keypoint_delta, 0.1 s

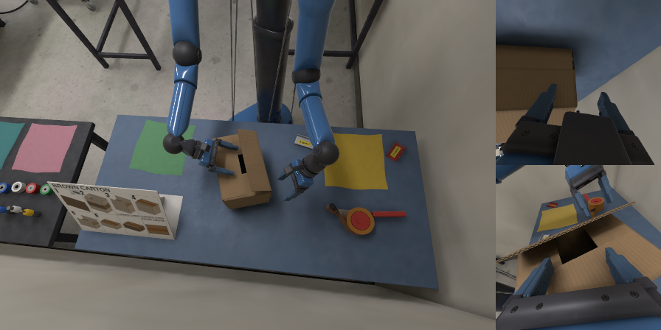R -110 855 333, 86 49 -11, -13 0 -99, 94. L 83 877 228, -52 81 -27, 20 -19 -96, 77. Base. Camera 1067, -6 94 34, 100 6 0

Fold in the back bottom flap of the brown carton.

R500501503499501501499501501 L533493474515511506522512497 B500500500
